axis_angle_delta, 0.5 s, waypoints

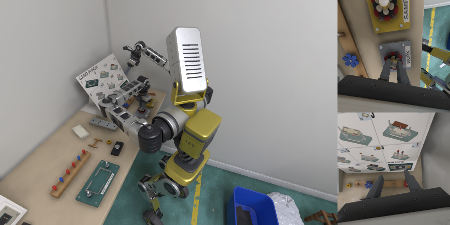R 647 -180 205, 35 24 -91, 56 -83 0, 56. L 400 -86 55, 0 0 -100, -100 -5 0, 18. Base. Camera -209 536 787, 40 -64 -65, -78 -61 13

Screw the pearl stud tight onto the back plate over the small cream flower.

right position: 0.0 0.0 0.0
left position: 0.0 0.0 0.0; rotation: 0.00 0.00 -1.00 61.8; gripper: 0.8
base: 0.0 0.0 0.0
